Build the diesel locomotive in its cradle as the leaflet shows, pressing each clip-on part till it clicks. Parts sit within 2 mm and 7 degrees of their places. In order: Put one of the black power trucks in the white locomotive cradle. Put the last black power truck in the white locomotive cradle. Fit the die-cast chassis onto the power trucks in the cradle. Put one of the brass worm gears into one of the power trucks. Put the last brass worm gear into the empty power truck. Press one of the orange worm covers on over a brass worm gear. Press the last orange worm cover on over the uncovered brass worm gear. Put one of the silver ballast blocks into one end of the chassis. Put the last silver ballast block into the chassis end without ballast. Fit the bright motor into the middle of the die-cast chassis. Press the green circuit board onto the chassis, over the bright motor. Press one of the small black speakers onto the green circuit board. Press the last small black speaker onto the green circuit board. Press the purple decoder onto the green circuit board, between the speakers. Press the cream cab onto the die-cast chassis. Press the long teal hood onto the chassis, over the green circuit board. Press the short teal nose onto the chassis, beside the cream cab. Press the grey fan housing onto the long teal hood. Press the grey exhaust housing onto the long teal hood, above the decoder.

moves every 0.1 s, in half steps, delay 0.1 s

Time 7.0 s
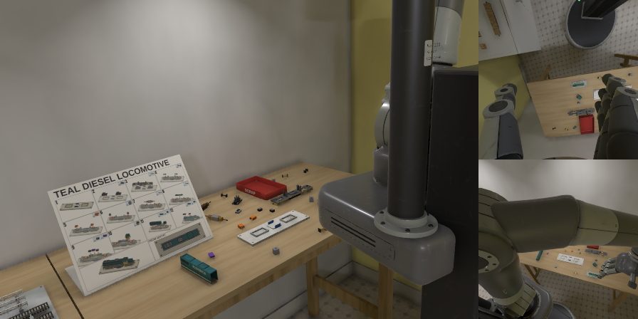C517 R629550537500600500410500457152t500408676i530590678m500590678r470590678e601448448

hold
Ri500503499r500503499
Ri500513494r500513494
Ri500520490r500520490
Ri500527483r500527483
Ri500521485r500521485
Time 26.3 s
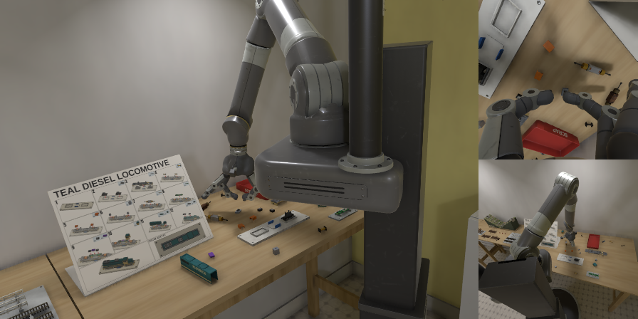C517 R486627567493600507403492523015t500480658i530624657m500518660r470624658e529471537

R381512542506446504500e478564531
R381512540506446504500
R385510534504448506500
R390508529504450506500
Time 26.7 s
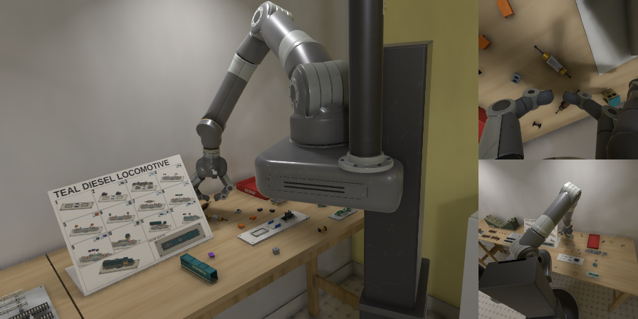C517 R459630576488599506402490481015t500480658i530624657m500518660r470624658e525486544

R396508519506452506500
R399506507506452506500
R402504497506454504500
R402502489508456505500
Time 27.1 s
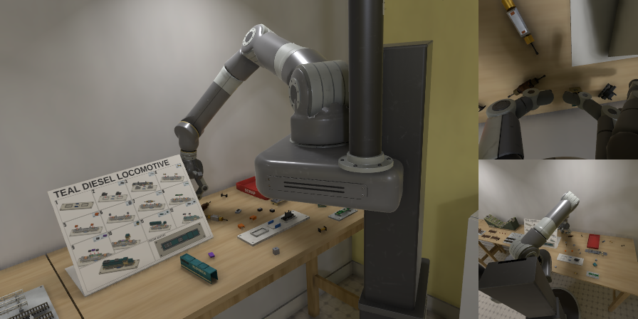C517 R436632580483599502417487446015t500480658i530625657m500518660r470624658e516500547

R403502481510460505500
R405500478510462505500
R419500476508468503500
R435502480508476503500e463528487
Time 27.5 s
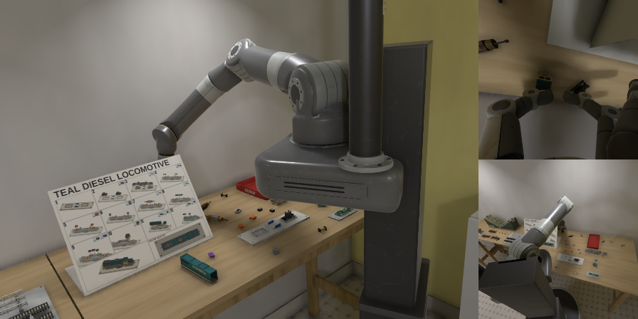C517 R414632577480598502439489422015t500480658i530625657m500518660r470624658e504509545

R455504485506482504500e480520493
R471506490504488504500
R486502497
R496502498
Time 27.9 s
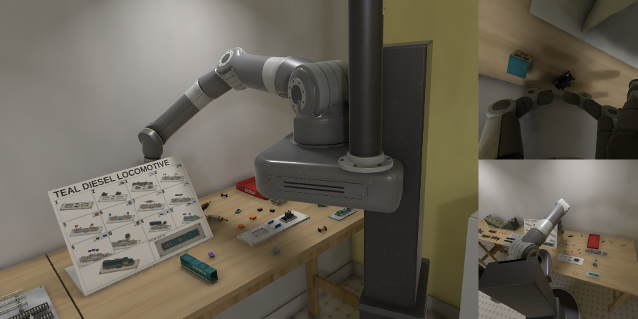C517 R404633573478597503451491413015t500480658i530625657m500518660r470624658e497513542

R500500500500500500500
hold
hold
R500510500t500504500m500496500
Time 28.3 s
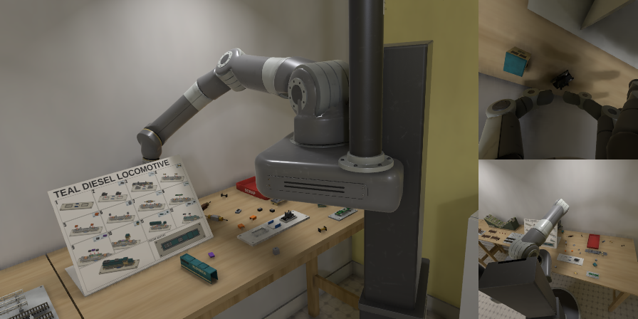C517 R403633573478597503452491413015t500480658i530625657m500518660r470624658e497514542

R502518500t500502499i500499501m500497499r500501499
R500520500t500503500i500501500m500497500
R500518500t500502499i500499501m500497498
R500514500t500504498i500495504m500493497r500498502
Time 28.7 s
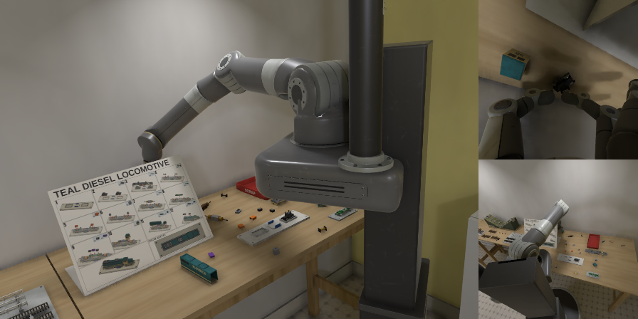C517 R403636573478597503452491413010t500482658i530625657m500515660r470623659e496516542

R500510500t500500499i500499500m500499500r500502498
R500508500t500502499i500501499m500496499r500500499
Rt500500501i500507494m500503502r500503497
Rr500505496
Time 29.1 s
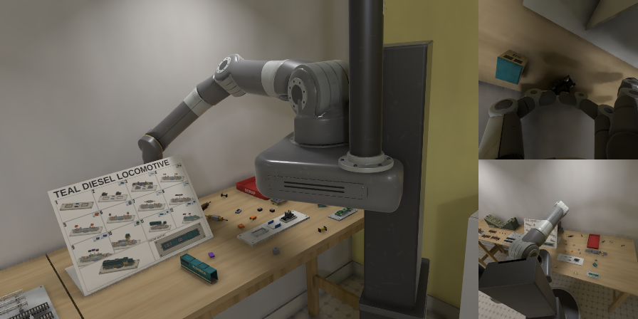C517 R403639573478597503452491413003t500484657i530618663m500511658r470621660e496518542

Ri500505496m500504503r500503497
Ri500502498m500504503r500504497
Rm500505503
R500504498m500505503
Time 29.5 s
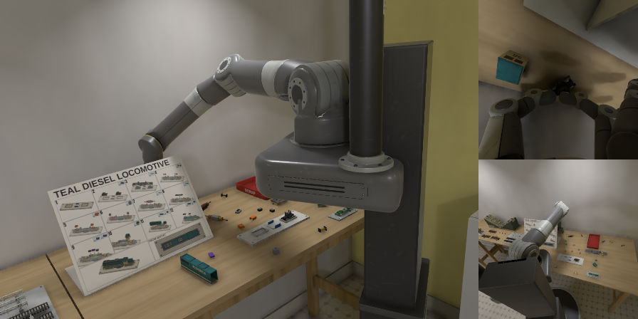C517 R403639573478597503452491413004t500484658i530624658m500512658r470624658e496518542

R500504494m500504503
R503504486m500504503
R504504476m500504503
R506504470m500503503
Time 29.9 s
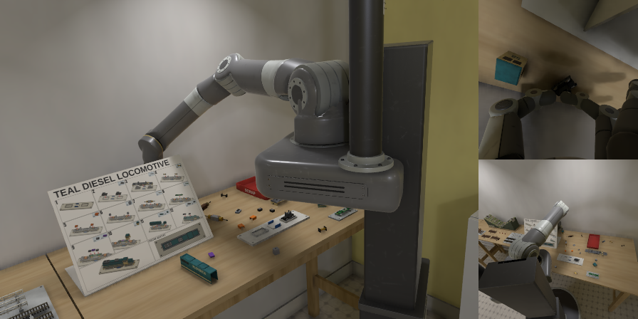C517 R403639572477597503452491413006t500484658i530624657m500514660r470624658e496517542

R506504466
R506504468
R504504474
R503504482
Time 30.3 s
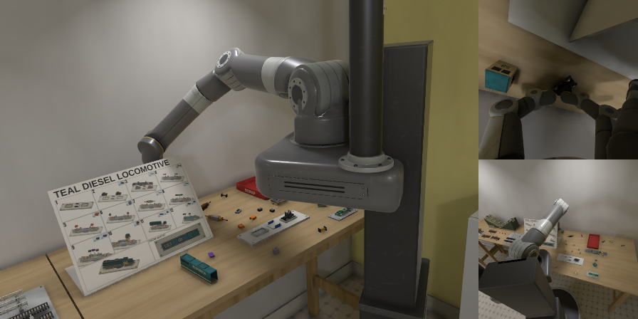C517 R404638566477597503452491413007t500484658i530624657m500514660r470624658e496513541

R503502488
R502500494m500502502
R500496498
R500492498m500501501
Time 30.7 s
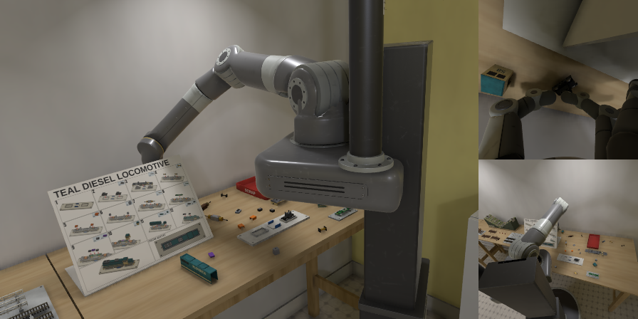C517 R405638563477597503452491413007t500484658i530624657m500515661r470624658e496511541

R500492500m500499499
R500496500m500498498
hold
hold
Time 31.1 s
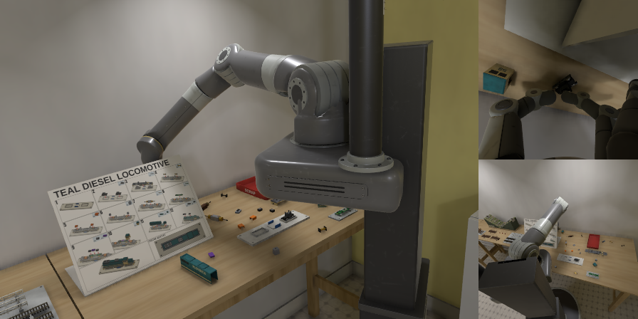C517 R405637563478597503452491413007t500484658i530624657m500515661r470624658e496510541

R507492509500502498500t500492500m500508499
R519482521t500491500
R535476540502506496500m500507500
R550474556502510494500e531482512
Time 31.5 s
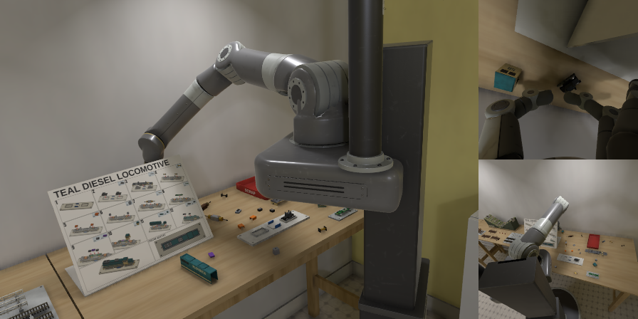C517 R407635566479598503450492414019t500478658i530625657m500521660r470624658e498509542

R562474568502510494500e541486517
R567476575502510498500
R571480573502506500500
R574486567502502498500
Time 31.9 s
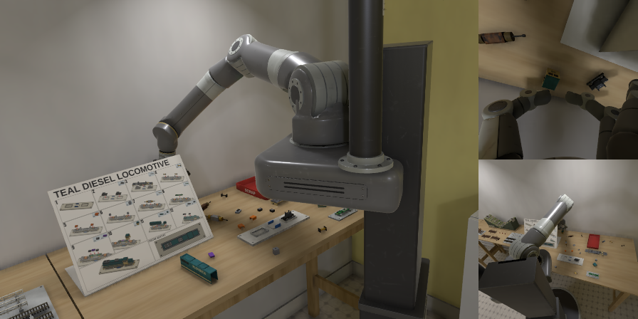C517 R421629582482598507444495417023t500476658i530625657m500522660r470624658e507505545

R578492559500498496500
R583496554496496496500
R587498552494498494500
R587500548493504489500e543510511
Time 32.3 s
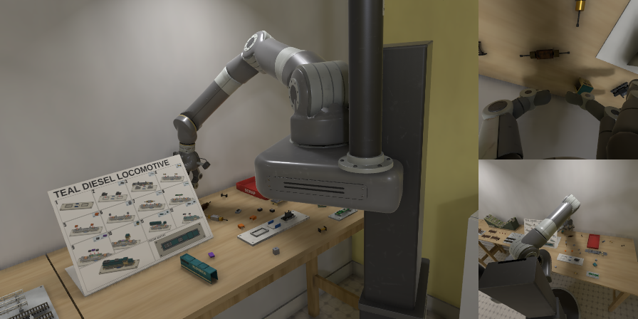C517 R439627595484599505445496416023t500476658i530625657m500522660r470624658e518503548

R574500537493516489500
R554500528495528490500
R531498512497540490500
R510500497497548490500
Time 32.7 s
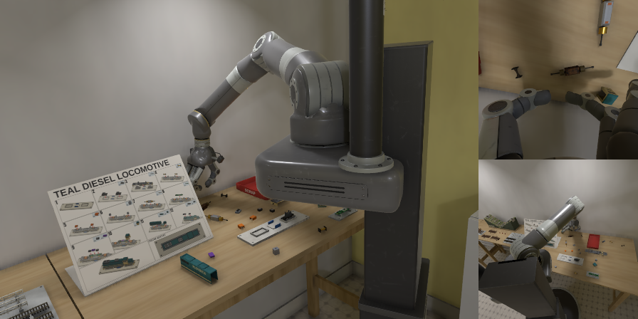C517 R454627602492600502433496426023t500476658i530625657m500522660r470624658e525504550

R485502479497548490500
R467508462497540492500
R446516446494528494500
R432520437494516496500
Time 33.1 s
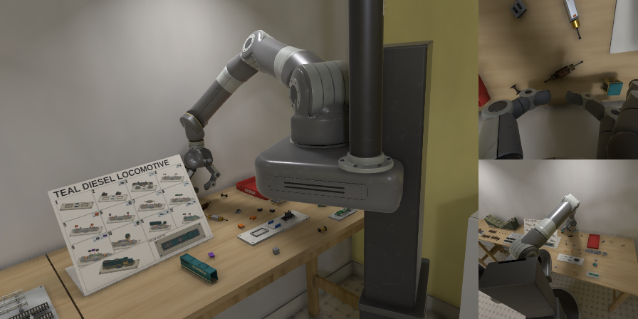C517 R450629596498600501412499452023t500476658i530625657m500522660r470624658e517502548

R426520437494508498500e451526489
R424518439492502501500e455532491
R426512443492502501500
R426504445494504500500
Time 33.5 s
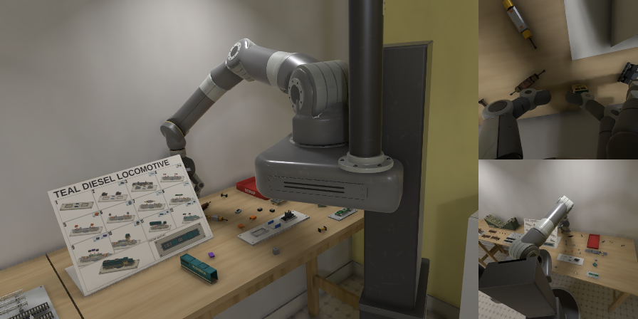C517 R433633583500600495409498458023t500476658i530625657m500522660r470624658e506507545

R429500451494504498500
R435498457496504496500
R444498466498504496500
R450500469500502496500
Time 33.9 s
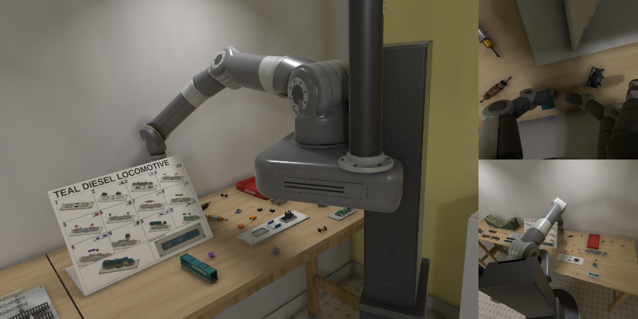C517 R418633572502600492408499461023t500476658i530625657m500522660r470624658e493512540

R456500469502500496500
R458502467504500496500
R462504465508500501500
R462506467510500505500e487496489
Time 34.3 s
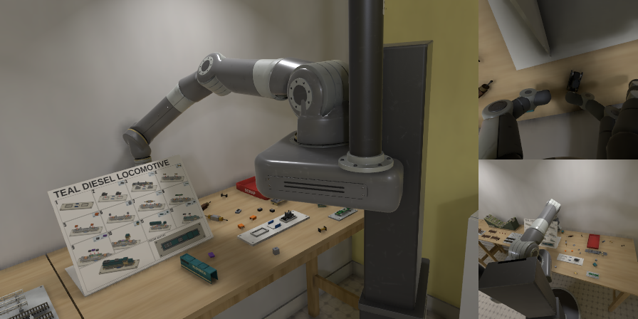C517 R409633565505600494408502462023t500476658i530625657m500522660r470624658e484515534

R468508472508500507500e491496491
R477512478506500506500e492496493
R487506489504500506500
R496502496
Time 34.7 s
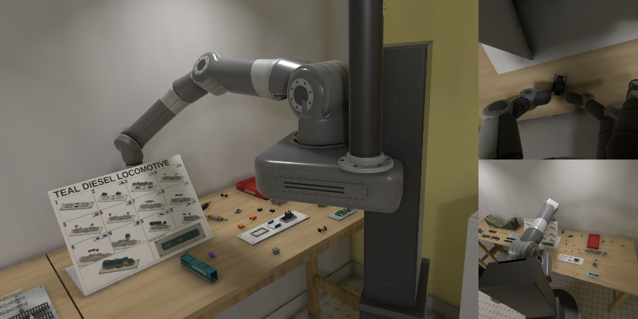C517 R402635560501600500408500462023t500476658i530625657m500522660r470624658e481514531

hold
R500500500500500500500
R500502500t500506500m500496500
R500512500m500495500
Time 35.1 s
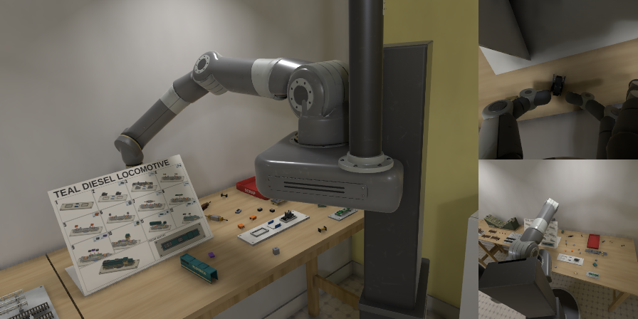C517 R402635560500600500408500462023t500476658i530625657m500522660r470624658e481514531

R502524500t500506500m500495500
R500524500m500495500
R500518500t500503500m500495500
Rm500495500
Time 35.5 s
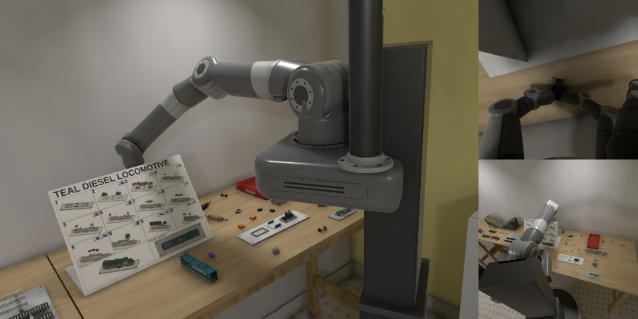C517 R402640560500600500408500462011t500482658i530625657m500516660r470624658e480517531

Rt500503500m500495500
Rt500499500m500499500
Rt500502498i500498502m500496497r500499500
Rt500504497i500493506m500492495r500496503
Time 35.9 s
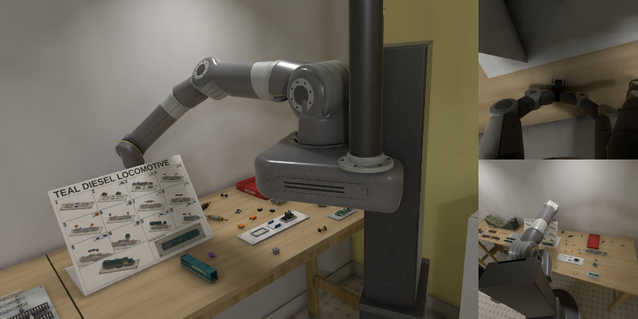C517 R402640560500600500408500462007t500483658i530625657m500513661r470624658e480517531

Rt500506496m500490494r500493506
Rt500505497i500492506m500493496r500494505
Rt500506497i500492506m500491496r500495503
Ri500492506m500490495r500496503
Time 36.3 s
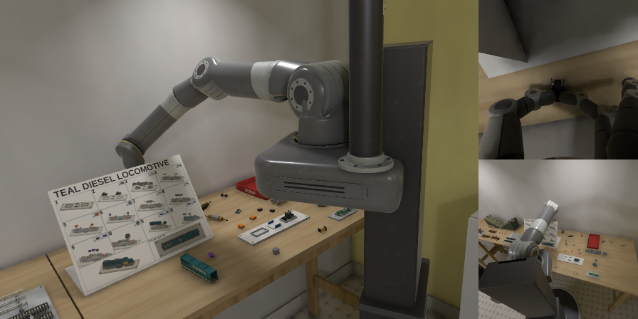C517 R402640560500600500408500462005t500483657i530616664m500512659r470614666e480517531

Rt500507497i500492505r500496503
R500500500i500492505r500494504
R504488502500502498500i500492505r500497502
R512472507500502496500i500492505m500489495
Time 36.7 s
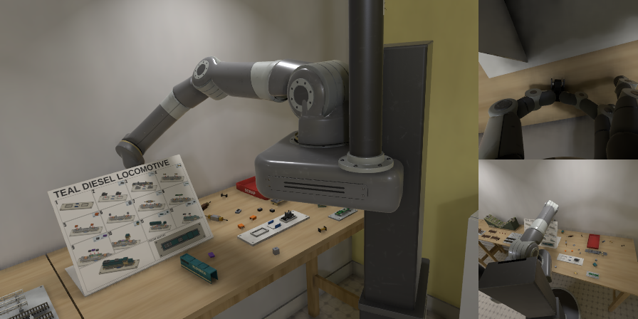C517 R402640560500600500407500462005t500484658i530606671m500512660r470608670e480517531

R527458518499504492500i500494503r500499501
R544456531497508490500
R547464543496506494500
R547476547496502500500t500507496i500497501r500501499
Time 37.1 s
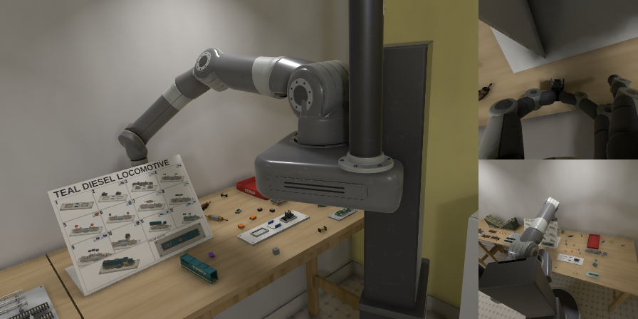C517 R409631565505600499406505466005t500484658i530599675m500511660r470607671e483512532

R545486543498498502500
R543490539500496504500i500496501r500501499
R547494539500494506500r500497502e550488529
R553498542502492506500e556488530
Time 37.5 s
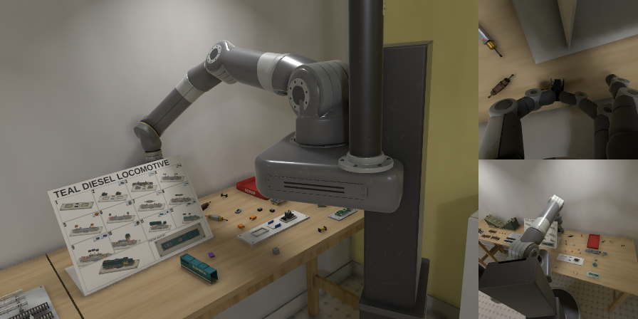C517 R419628574503600498407502464005t500484658i530595676m500512660r470607670e491507537

R561504544504492504500
R563506544504494504500
R567504549502496502500r500501499
R575500553
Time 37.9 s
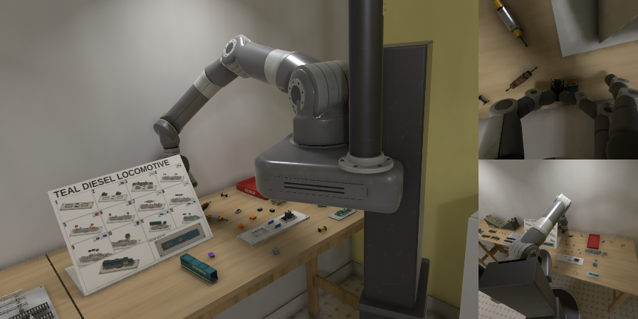C517 R433629584499600500409499459005t500484658i530594676m500511660r470604673e502505543

R580496556500504498500r500500499
R585492552500508498500r500497501
R580492533500516498500r500495502e555484514
R573496511500524500500r500494503e553476510
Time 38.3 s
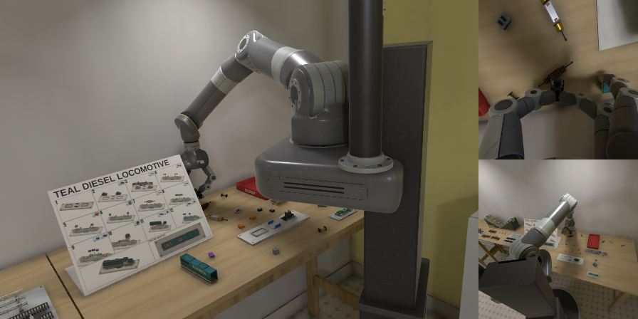C517 R450628596500600500407500463005t500484658i530594676m500511660r470603673e513502547

R568500477500534500500r500494503e546460501
R566504444500540500500r500494502
R566508416500546500500
R567510398500552500500
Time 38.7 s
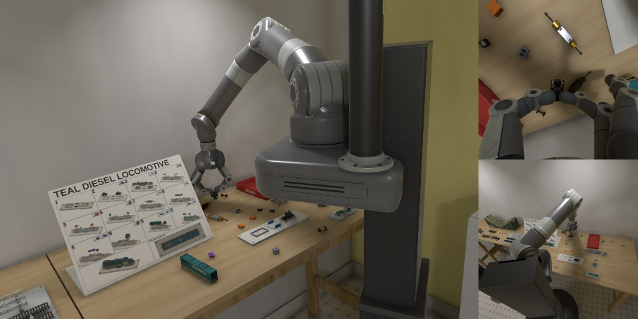C517 R465629588499600501401500489005t500484658i530594676m500512660r470595676e524494547

R568510390498554500500
R570510388498554498500
R572510391498554498500
R572508391498556500500
